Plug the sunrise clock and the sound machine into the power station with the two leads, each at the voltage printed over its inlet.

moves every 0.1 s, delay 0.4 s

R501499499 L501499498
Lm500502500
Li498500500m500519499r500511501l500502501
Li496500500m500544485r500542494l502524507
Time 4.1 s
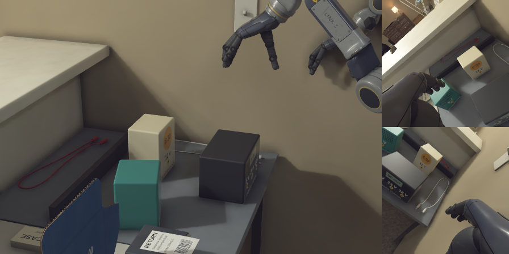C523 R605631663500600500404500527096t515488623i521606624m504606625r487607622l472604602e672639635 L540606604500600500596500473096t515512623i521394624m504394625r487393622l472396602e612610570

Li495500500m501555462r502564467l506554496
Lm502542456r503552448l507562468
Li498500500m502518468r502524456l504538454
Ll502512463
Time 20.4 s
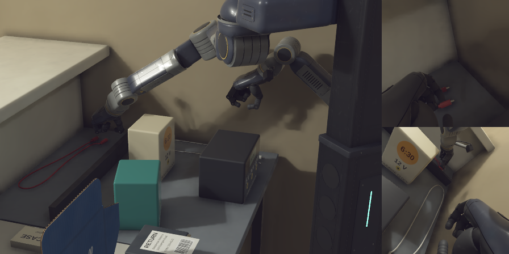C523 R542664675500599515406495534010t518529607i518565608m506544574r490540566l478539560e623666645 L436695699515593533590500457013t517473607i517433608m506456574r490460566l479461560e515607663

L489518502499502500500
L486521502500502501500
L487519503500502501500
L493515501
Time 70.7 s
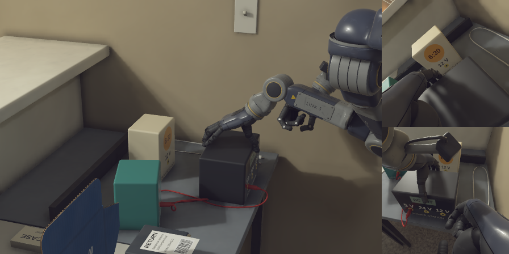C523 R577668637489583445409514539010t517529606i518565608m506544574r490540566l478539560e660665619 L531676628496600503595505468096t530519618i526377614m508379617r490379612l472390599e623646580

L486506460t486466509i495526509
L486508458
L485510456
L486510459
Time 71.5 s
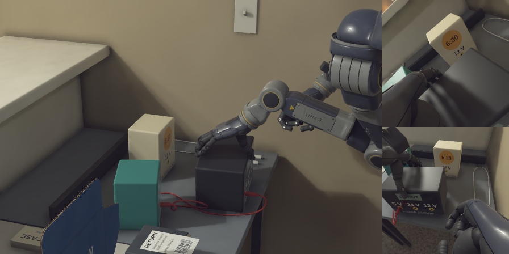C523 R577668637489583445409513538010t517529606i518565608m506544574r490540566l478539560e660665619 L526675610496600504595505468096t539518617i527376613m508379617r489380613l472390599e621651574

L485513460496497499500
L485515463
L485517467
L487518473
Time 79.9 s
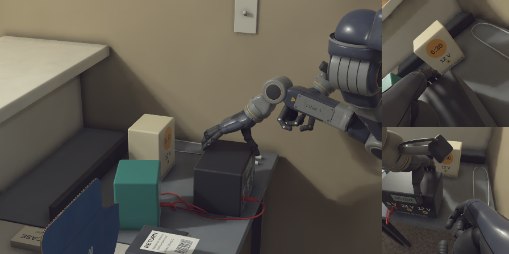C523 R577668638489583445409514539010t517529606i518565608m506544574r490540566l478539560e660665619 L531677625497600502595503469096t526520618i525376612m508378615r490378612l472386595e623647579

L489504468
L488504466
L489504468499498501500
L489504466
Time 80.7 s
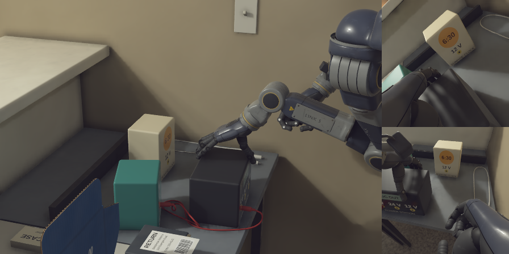C523 R577668637489583445409514538010t517529606i518565608m506544574r490540566l478539560e660665619 L527677611498600502595503468096t531518618i525375612m507377615r489378612l472386595e621651574

L494503486
L495502491
L496502491
hold
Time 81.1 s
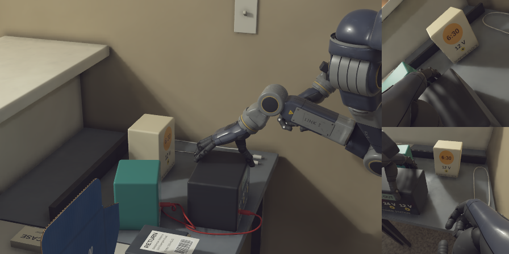C523 R577668637489583445409514538010t517529606i518565608m506544574r490540566l478539560e660665619 L526677606498600502595503467096t532518618i525375612m507377615r489378612l472386595e620653571

L495502490
hold
hold
L497502494t497483505i499511505m499508502r500503501
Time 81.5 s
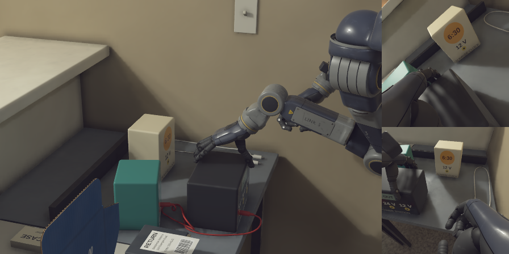C523 R576668636489583445409514538010t517529606i518565608m506544574r490540566l478539560e659665619 L526677606498600502595503468096t530518618i523375612m506377615r488378612l472386595e620652572

L499501498500499500500t501500500i501500500m501500500r501500500
L500501499t500502499i500499499m500499499r500499499l500499499
Lt500504498i500498498m500498498r500498498l500497497
Li499497497m500497497r500496497l500496496
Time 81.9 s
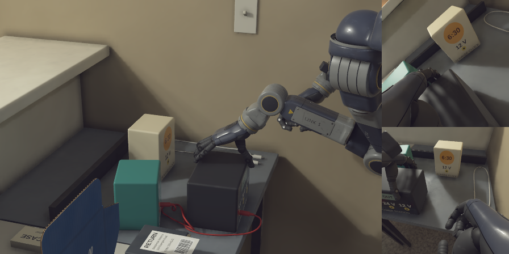C523 R577668637489583445409514538010t517529606i518565608m506544574r490540566l478539560e659665619 L526677606498600501595503469096t529518618i523375612m505377615r488378612l472386595e620652572

L500497499t496509493i499496496m499493493r500493494l498492492
L500487499t491511493i499498498m499495495l497490489
L500477499t490510493i499499499l498492491
L501472500t491506494m499500499
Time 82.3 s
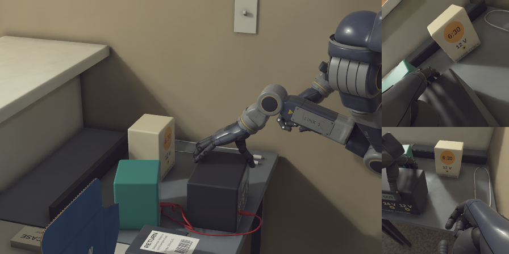C523 R576668636490583446409514538010t517529606i518565608m506544574r490540566l478539560e659665619 L526677606498600501595502469096t530521616i523372609m506375614r488376610l472386595e621652572

L501473499t494504496i499500500l499497496
L500484499
L500495499
Lt499501500
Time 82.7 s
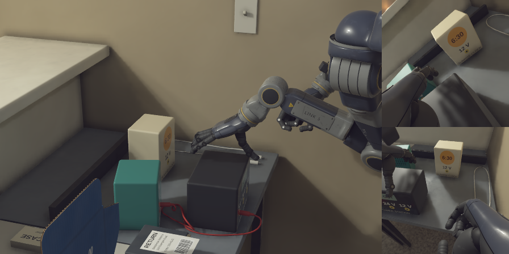C523 R576668636489583446409514538010t517529606i518565608m506544574r490540566l478539560e659665619 L526671606498600501595503469096t521533609i522370607m505369608r488369605l470377586e620651575

hold
hold
Lt500498502i499504504m500508504r500502501
Lt501492508i496511510m499538508r499524510l500506506
Lt502485513i495518514m500572491r500567502l503540520
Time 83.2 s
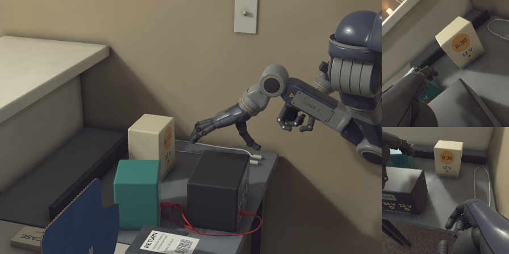C523 R576668636489583446409514538010t517529606i518565608m506544574r490540566l478539560e659665619 L526665606498600501595503469096t516536606i521370607m504370608r488369605l470377585e618649580

Lt499481513i495520513m502574467r501581476l507574504
Lt500484509i497516508m503547460r503562452l508575470
Lt499490504l505542456
Li500503501m501504491l502512471
Lm500501497l501501492
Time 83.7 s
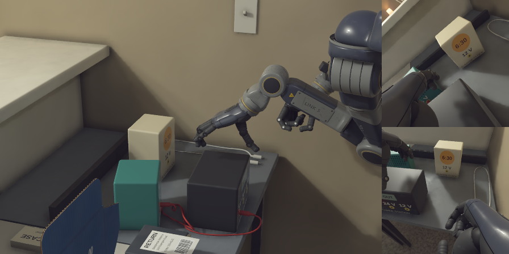C523 R576668636489583446409514538010t517529606i518565608m506544574r490540566l478539560e659665619 L526665606498600501595503469096t516529614i518379616m503409615r487398614l471387596e618649580

Ll501500498
Lm500500499l501500498
hold
Ll500500498
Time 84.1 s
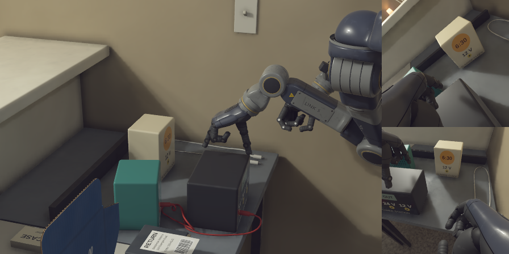C523 R576668636489583446409514538010t517529606i518565608m506544574r490540566l478539560e659665619 L526665606498600501595503469073t516513623i515394624m506456576r490459569l478461566e618649580

hold
hold
Ll500500499
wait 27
L503499505501505499500t500486502i500514502
L505499511501510498500t500483500i500518497
L506499515501513497500t500484497i500516495
L508500519502516496500t499489491i500513485
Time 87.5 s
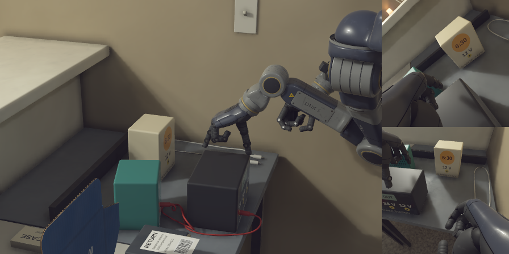C523 R576668636489583446409514538010t517529606i518565608m506544574r490540566l478539560e659665619 L526665606498600501595503469072t516513623i515395624m506456574r490460567l478461560e618649580

L508500520502518496500t500488484i501511486
L508499520502518496500t500489486i501511489e490495513
L508500520502517495500t501488491i501510496
L509501521502518495500t501489496i501510499
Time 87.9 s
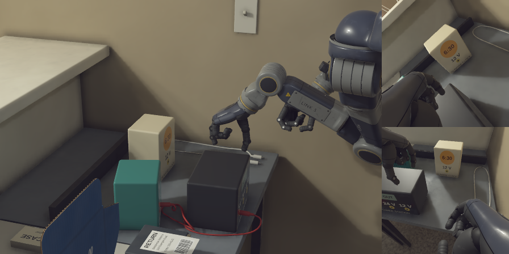C523 R576668636489583446409514538010t517529606i518565608m506544574r490540566l478539560e659665619 L528665611501600503590500457047t516497623i515413622m506456574r490460567l478461560e616649581

L509503520502518496500t502488499i501505500
L509504520503517496500i501505500
L509506520503517495500t500501500i501502499r500500499
L508508520502518495500t500497498i502511496m500500498r500500497l501500498
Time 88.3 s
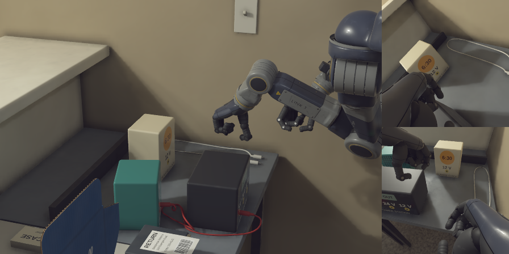C523 R576668636489583446409514538010t517529606i518565608m506544574r490540566l478539560e659665619 L532665622510599504573495432023t516481607i517428608m506456574r490460567l478461560e612647586

L508510520502518496500t500501500i500502500m500500501r500500499l501500500
L509512520502517496500t500498500m500500501r500500501e490495508
L510514520502517496500t500497500i500501501m500500501r500500501l500500501e490495508
L510516520503517496500t501489496i502510496m500500497r500499498l500500498e488496507
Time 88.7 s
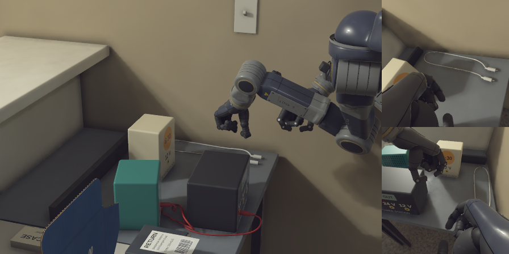C523 R576668636489583446409514538010t517529606i518565608m506544574r490540566l478539560e659665619 L536668631518598503552493415013t517473606i518434607m506456574r490460566l478461560e607646590

L509518519503517495500t500499501i499499501m499500500r500499500l500499500
L509518519502517495500t500502501m500500501r500500501l500500501
L509518520502517496500i498493503l500500501
L510518521502518496500
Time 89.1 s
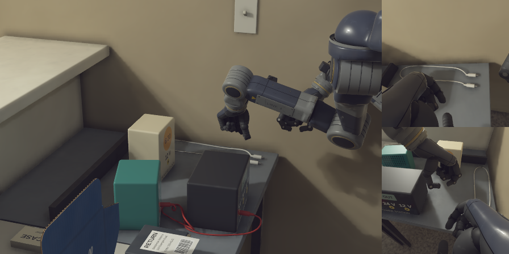C523 R576668636489583446409514538010t517529606i518565608m506544574r490540566l478539560e660665619 L540673640524597500526493404007t517470606i518438607m506456574r490460566l479461560e602644593

L510519520502518496500
L510520519503517496500
L509520519503516496500
L508521516502514497500
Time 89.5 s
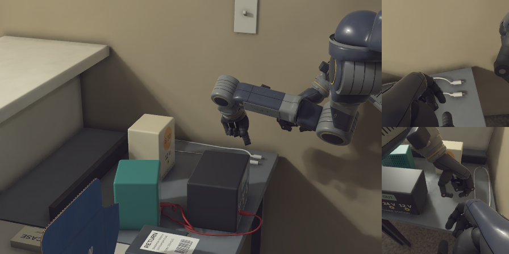C523 R576668636489583446409514538010t517529606i518565608m506544574r490540566l478539560e660665619 L544682650531595495499495400008t518469606i518437608m506456574r490460566l479461560e595643596

L506521511501509498500
L503519505501504499500
L501511501
L501503499501500500500
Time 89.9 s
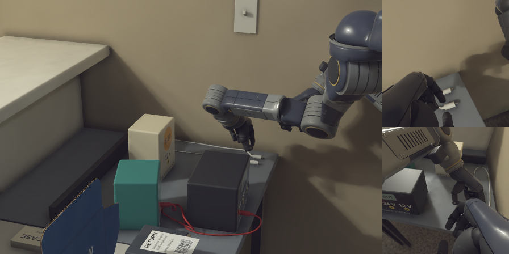C523 R576668636489583446409514538010t517529606i518565608m506544574r490540566l478539560e660665619 L548690657535593490475498403008t518470606i518436608m506456575r490460566l479461560e586640599

hold
hold
L501505503500501501500
L501512506500502501500
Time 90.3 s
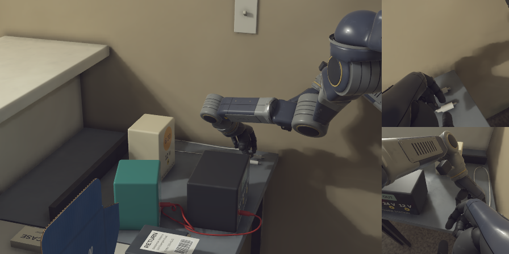C523 R576668636489583446409514538010t517529606i518565608m506544574r490540566l478539560e660665619 L549698661536593487466500406008t518470606i518436608m506456575r490460566l479461560e580639599

L501514507500503500500
L501513507500502500500
L501511504500501501500
L501508500
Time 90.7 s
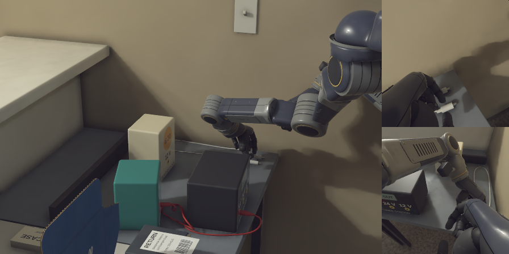C523 R576668636489583446409514538010t517529606i518565608m506544574r490540566l478539560e660665619 L550699661535593487466500406008t518470606i518436608m506456575r490460566l479461560e579639599

L500505498500501500500
L500504497500502500500
L499503496501502500500
L500503496500502500500
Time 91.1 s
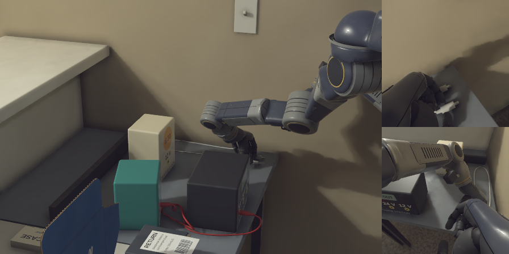C523 R576668636489583446409514538010t517529606i518565608m506544574r490540566l478539560e660665619 L550705664534593486462500407008t518470606i518436608m506456575r490460566l479461560e574637599

L501502497
hold
hold
Lt500495500i501505500
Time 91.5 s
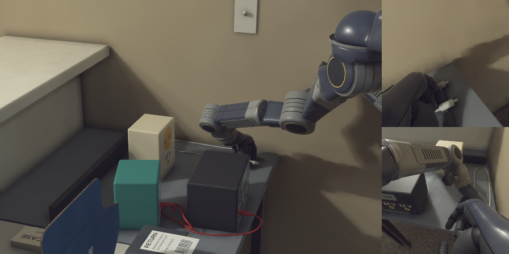C523 R576668636489583446409514538010t517529606i518565608m506544574r490540566l478539560e660665619 L549708663534593485460500408008t518470606i518436608m506456575r490460566l479461560e572637599

hold
hold
Li500505500
Lt500501499i500502499
Lt500495497i501507496m500500497r500500497l500500498
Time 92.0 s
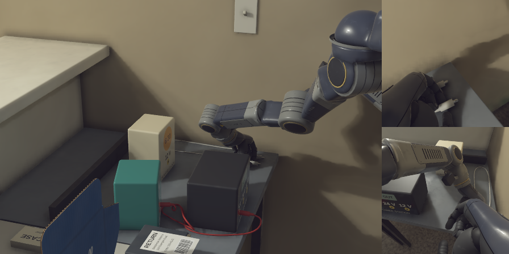C523 R576668636489583446409514538010t517529606i518565608m506544574r490540566l478539560e660665619 L550708663534593485459500409005t518468606i518438608m506456575r490460566l479461560e571637599

Lt501489494i502511493l501500497
Lm500500497r500500497
L500499499t501493497i501507497m500500497r500500497l501499497
Lt501495498i501505498m500500497r500500497
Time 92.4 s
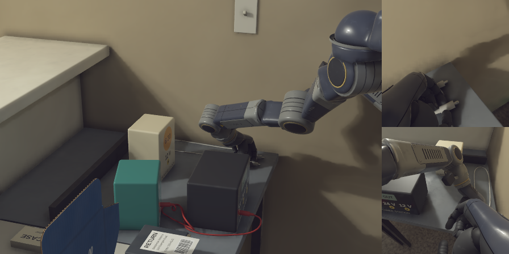C523 R576668636489583446409514538010t517529606i518565608m506544574r490540566l478539560e660665619 L550708663534593484459500409002t518466606i518442608m506456575r490460566l479461560e571637599

Lm500500497r500500497l500500498
L501499499i501505498m500500497r500500497l500500498
Lt500495498m500500497l500500498
Lm500500497r500499497l500499498
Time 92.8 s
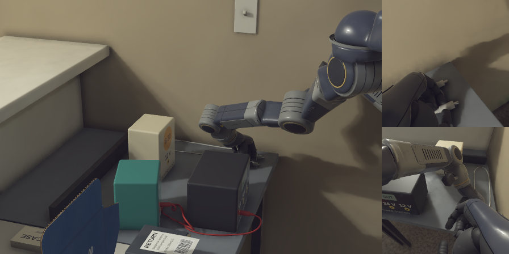C523 R576668636489583446409514538010t517529606i518565608m506544574r490540566l478539560e660665619 L549708663534593484459499409000t518465605i519443607m507456570r490460562l479460556e571637599

hold
Lm500500497l500499498
hold
L500493499500499500500m500499498r499499499l500499499
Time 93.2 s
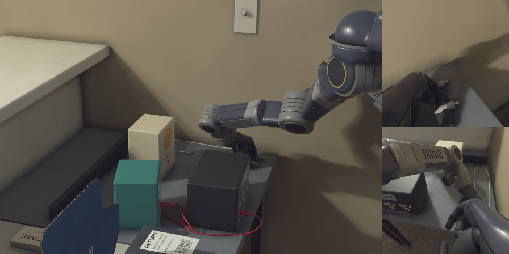C523 R576668636489583446409514538010t517529606i518565608m506544574r490540566l478539560e660665619 L549708663534593484459499409000t518465605i519443607m507456566r490460559l479460553e571637599

L500483500499497501500
L500478501498492501500t501494498i501507498r500499499e518499505
L500479502497487500500e521500504
L500483502496483500500i501507497r500498499e521502502
L499485502495482501500t501491496i501508496
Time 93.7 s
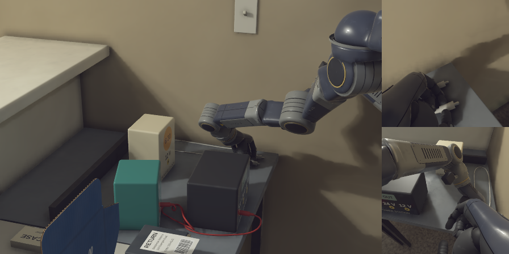C523 R576668636489583446409514538010t517529606i518565608m506544574r490540566l478539560e660665619 L549706663534593484461499408001t517465605i519443607m507456563r490459557l478459551e572637599

L499487502496483501500t502490495i502509495
L500488501496483500500t501488494i502510494
L500488501496482500500t501493496i501507496
L499489500496482500500
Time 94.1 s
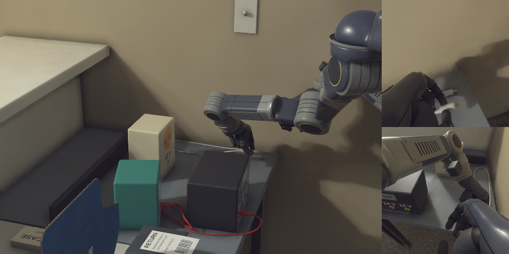C523 R576668636489583445409514538010t517529606i518565608m506544574r490540566l478539560e660665619 L549697664536592487481494402001t517465606i518444608m507455563r490457556l478458551e581638600

L500490499496483500500t501494497i501506497
L501491498495483500500
L501493496496482499500t501493497e517499499
L502494495496482499500
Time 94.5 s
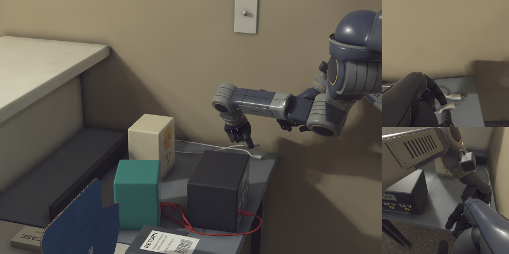C523 R576668636489583445409514538010t517529606i518565608m506544574r490540566l478539560e660665619 L549692665539592492508488401000t517465606i518444608m507455563r490457556l478458551e590639600

L502494494496483499500
L502495492496483499500
L503496491496482498500
L504497490497482498500
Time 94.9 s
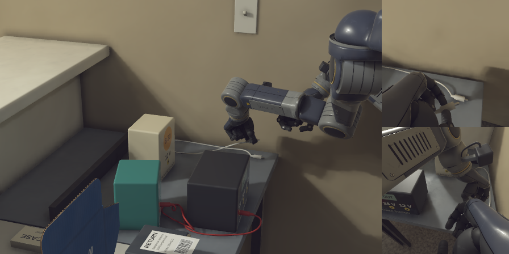C523 R576668636489583445409514538010t517529606i518565608m506544574r490540566l478539560e660665619 L549689664541591497535481408001t518465606i518444608m507455563r490457556l478458551e597640598

L504498489497483498500
L504499488496483497500
L504499488497482497500e514498497
L504499487497482497500
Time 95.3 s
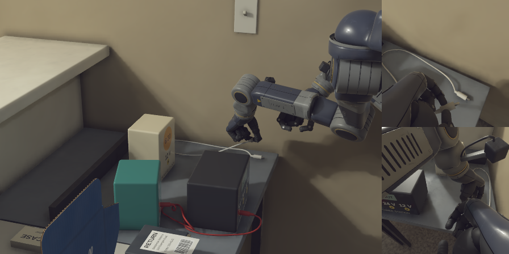C523 R576668636489583445409514538010t517529606i518565608m506544574r490540566l478539560e660665619 L550687662543590503558475422001t518465606i518444608m507455563r490457556l478458551e604641596

L505499487497483497500
L505500487497483497500
L505500487498483496500
L505500486498482496500
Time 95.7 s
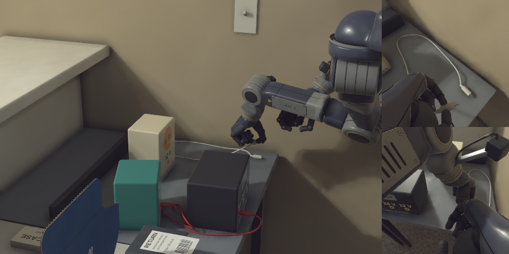C523 R576668636489583445409514538010t517529606i518565608m506544574r490540566l478539560e660665619 L552687657545588512575469442001t518465606i518444608m507455563r490457556l478458551e611641593

L505500486498482496500
L505499487498483496500e513494497
L505499487499483496500e513493498
L504500487499483496500e513494497
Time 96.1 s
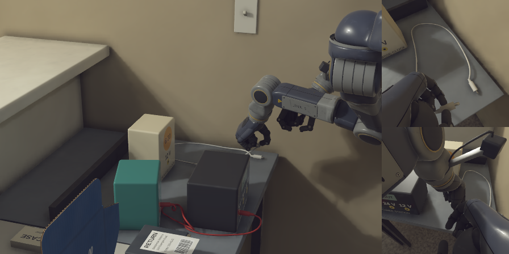C523 R576668636489583445409514538010t517529606i518565608m506544574r490540566l478539560e660665619 L554687652546586521586463465001t518465606i518444608m507455563r490457556l478458551e618641590

L505500487499483496500e512494497
L505500486500482496500
L505500486500482496500
L505500487500483496500
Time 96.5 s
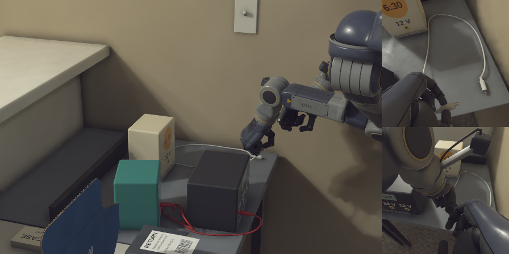C523 R576668636489583445409514538010t517529606i518565608m506544574r490540566l478539560e660665619 L556687647544584532590457490001t518465606i518444608m507455563r490457556l478458551e624639588

L505500487500483496500
L505500486501482496500
R497500498501498501500 L505499486501482496500
R492500498502494502500 L504499487501483496500
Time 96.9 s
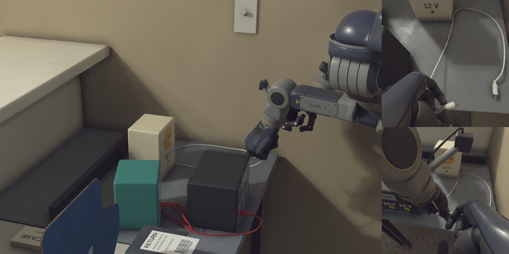C523 R576668636489583445409514538010t517529606i518565608m506544574r490540566l478539560e660665619 L557687642539582542587452512001t518465606i518444608m507455563r490457556l478458551e630637586

R486499497504490504500 L503500487501483496500
R481499497505487506500 L502500487502482496500
R479500497505486507500 L501500486502482496500
R479500496506486507500 L502500487502483497500
